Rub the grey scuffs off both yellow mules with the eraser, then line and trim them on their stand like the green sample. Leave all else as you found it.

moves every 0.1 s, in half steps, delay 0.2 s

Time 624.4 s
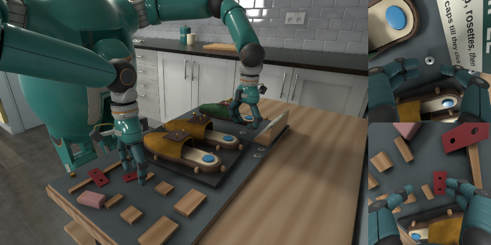C526 R469588367506599490450511586054t500462637i512533634m488534638e409501333 L551589430500600499548499412037t500528630i512474630m488474630e534495494

R479512508516510508500t500498501i500499497m500498496
R491516504t500499498i500496493m500496493
R497512502501502502500t500503493i500496493m500497493
Rt500503497i500501501m500502501
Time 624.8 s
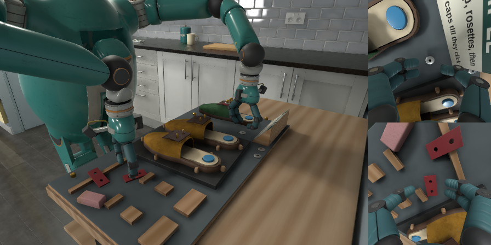C526 R464589370500600500456500590052t500464635i512533633m488533634e406502332 L551589430500600499548500412037t500528630i512474630m488474630e534495494

Rt500501500i500501501m500501501
Rt500501498i500499499m500498498
Rt500498503i500499499m500499499
R501502502t500499501i500497498m500498497
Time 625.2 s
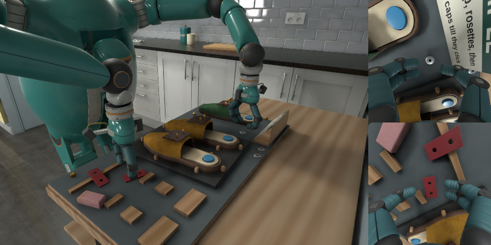C526 R464589370500600500456500590050t500466632i512533633m488534634e406502332 L551589430500600499548499412037t500528630i512474630m488474630e534495494

R501512502t500504498i500496499m500496498
R503522500
R502526499i500496499m500496499
R499526498t500502499i500495500m500495500
